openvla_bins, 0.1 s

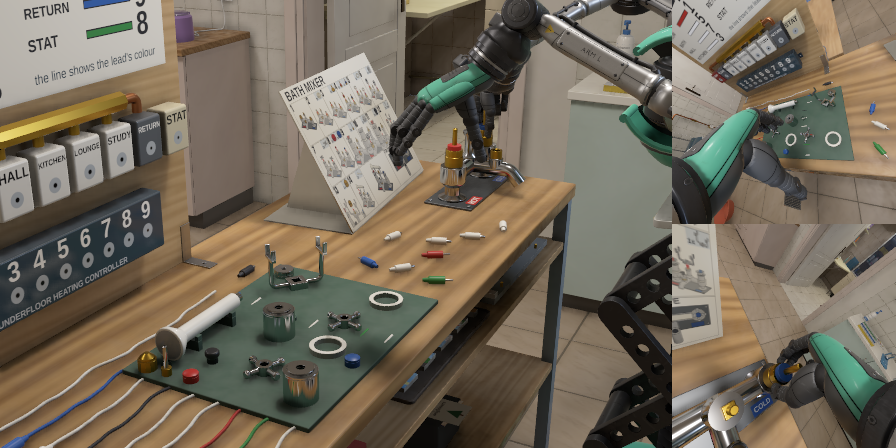R 331 -211 2008, 1 93 37, -13 -37 92, 30, tips 15 25 124, 24 69 125, 6 70 125, -10 40 66, -21 39 59. L 147 -99 1282, 0 93 37, 100 1 -2, 96, tips 15 12 123, 21 -106 124, 4 -106 125, -13 -107 122, -28 -104 102. Base. Camera 648, 0 -93 -36

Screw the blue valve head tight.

128 128 128 128 150 137 32 128 131 126 128 126 127 128 126 127 128 128 128 128 128 128 128 128 128 128 128 128 255 128 128 128 128 128 128 128 128 128 128 128 128 128 128 128 128 128 128
